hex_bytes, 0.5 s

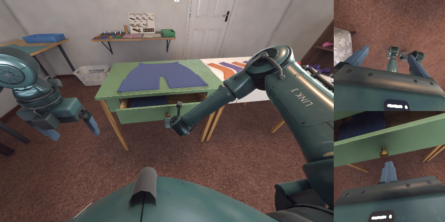R 32 469 432, -11 64 76, 99 -1 15, 0. L -286 291 208, 0 100 1, 99 0 15, 110. Base. Head -9 43. Camera 553, 0 68 73, 100 0 0

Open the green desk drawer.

A7E9A77A98004D17FBFFF800800800800800800000800800800800800
